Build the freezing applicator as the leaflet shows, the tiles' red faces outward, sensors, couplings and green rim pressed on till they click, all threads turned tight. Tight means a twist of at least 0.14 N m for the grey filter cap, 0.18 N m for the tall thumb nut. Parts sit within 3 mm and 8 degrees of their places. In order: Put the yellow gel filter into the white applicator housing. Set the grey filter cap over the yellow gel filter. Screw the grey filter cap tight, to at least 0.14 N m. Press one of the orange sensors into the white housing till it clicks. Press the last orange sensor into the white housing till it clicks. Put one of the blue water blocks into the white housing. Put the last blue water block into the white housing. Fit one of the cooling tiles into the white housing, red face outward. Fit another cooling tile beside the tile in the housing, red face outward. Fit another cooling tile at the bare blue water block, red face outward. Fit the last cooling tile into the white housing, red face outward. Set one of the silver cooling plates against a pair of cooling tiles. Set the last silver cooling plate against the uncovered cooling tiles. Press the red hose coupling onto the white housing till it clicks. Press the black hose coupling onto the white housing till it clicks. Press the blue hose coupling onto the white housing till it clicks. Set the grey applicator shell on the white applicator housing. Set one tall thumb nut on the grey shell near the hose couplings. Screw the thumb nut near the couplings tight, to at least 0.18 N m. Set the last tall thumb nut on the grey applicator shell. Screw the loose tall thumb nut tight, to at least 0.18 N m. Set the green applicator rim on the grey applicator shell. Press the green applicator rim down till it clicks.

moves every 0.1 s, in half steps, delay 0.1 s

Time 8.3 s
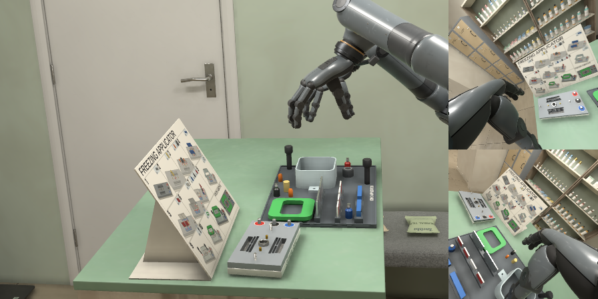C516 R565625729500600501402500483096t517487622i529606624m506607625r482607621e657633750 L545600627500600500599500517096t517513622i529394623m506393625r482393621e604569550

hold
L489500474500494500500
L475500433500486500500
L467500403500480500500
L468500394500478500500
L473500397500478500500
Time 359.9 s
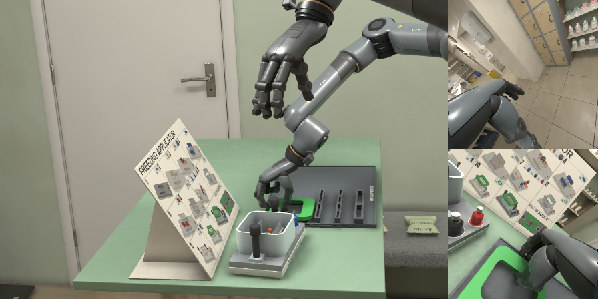C516 R522678699500600500402500520030t517522623i525568625m506569624r487540566e603577739 L520570545500600500571500570096t517513622i529394623m506393625r482393621e612547518

Rt500504500i500499500m500495500
Rt500505499i500497499m500498499
Rt501515497i499493498m500494498r500500498
Rt502524493i499488497m500490496r500500497
Rt503525492i499487496m500489495
Rt503526492i499486496m500487495r500500497
Rr500500497
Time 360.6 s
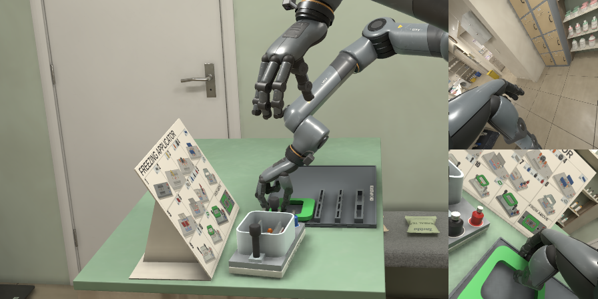C516 R522678699500600500402500520024t517525623i525566625m506566624r487540564e603577739 L520570545500600500571500570096t517513622i529394623m506393625r482393621e612547518

hold
Ri499486496r500500497
R502494499
R502482499
R500462500r500501498
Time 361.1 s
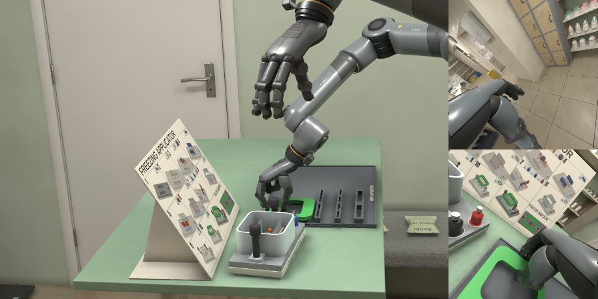C516 R523678699500600500402500520024t517525624i525566625m506566624r487540559e603577739 L520570545500600500571500570096t517513622i529394623m506393625r482393621e612547518

R500442500e512466508
R497422493e514456507
R493408483r500501499
R489406468502502499500
R484412450502504499500
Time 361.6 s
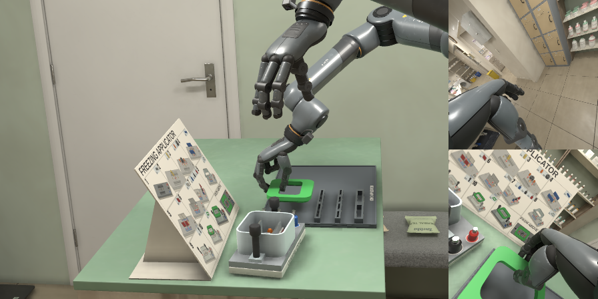C516 R522661698499600500402499520024t517525624i525566625m506566624r487542557e606568741 L520570545500600500571500570096t517513622i529394623m506393625r482393621e612547518

R476430430499504498500
R470450417499506498500
R466468406500506500500
R466484401500506500500
R466494401500508500500
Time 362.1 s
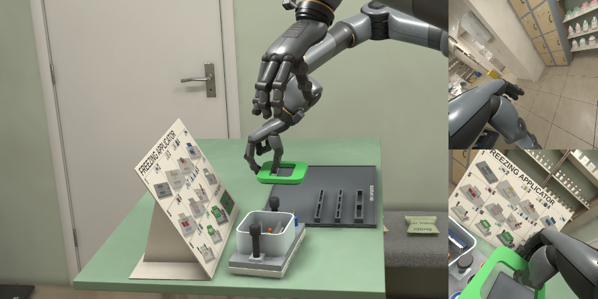C516 R515644679500600500403500525024t517525624i525565625m506566624r487542557e598564732 L520570545500600500571500570096t517513622i529394623m506393625r482393621e612547518

R468500401500508500500
R467502403501506502500
R468506405501506502500
R471512414500506500500
R477516427498506501500
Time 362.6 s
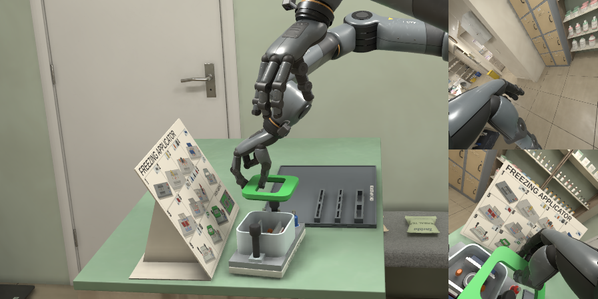C516 R506644652500600500405499531024t517525624i525565625m506566624r487542557e583568711 L520570545500600500571500570096t517513622i529394623m506393625r482393621e612547518

R483522449
R492526469
R497522488
R498512496
R498504501500502500500
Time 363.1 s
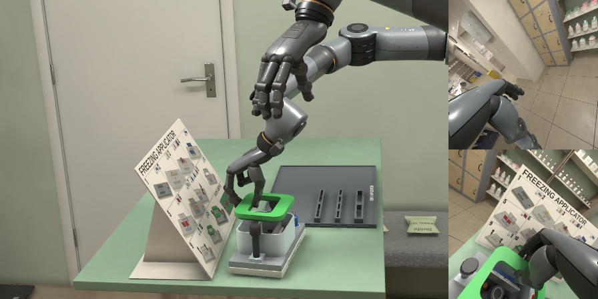C516 R502650640500600500406500534024t517525624i525565625m506566624r487542557e579574698 L520570545500600500571500570096t517513622i529394623m506393625r482393621e612547518

hold
R502498499500500500500
R502498499
hold
hold
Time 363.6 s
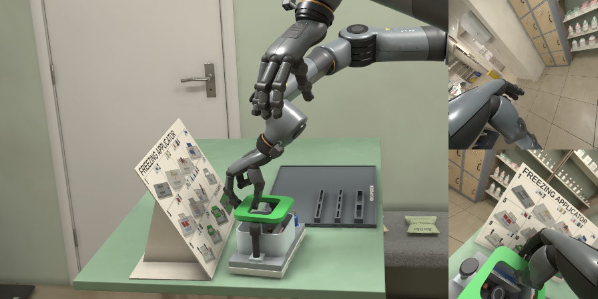C516 R502651640499600500406499534024t517525624i525565625m506566624r487542557e579574698 L520570545500600500571500570096t517513622i529394623m506393625r482393621e612547518

hold
hold
R502498499
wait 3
R503504501498498501500
R503510501497496503500
R503510501500498504500
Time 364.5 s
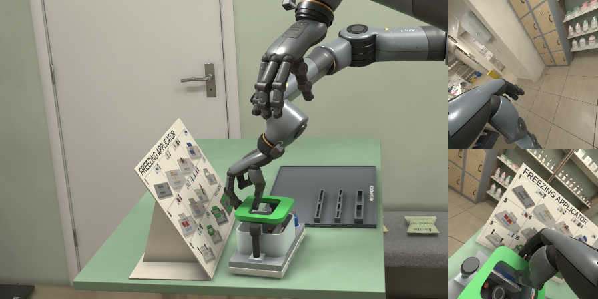C516 R502652640499600499406499533024t517525624i525565625m506566624r487542557e579574698 L520570545500600500571500570096t517513622i529394623m506393625r482393621e612547518

R503504501500500506500
R502502499501500508500
R502502499504500509500
R502502499503500507500
R502504499502500506500
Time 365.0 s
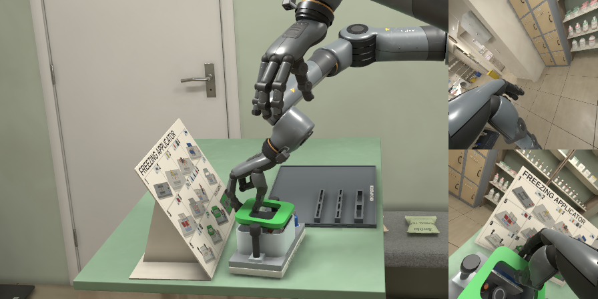C516 R502653640492600501406492532024t517525624i525565625m506566624r487542557e579574699 L520570545500600500571500570096t517513622i529394623m506393625r482393621e612547518

R501508502502500504500
R503512501
R504510498
R506504498
R506500498
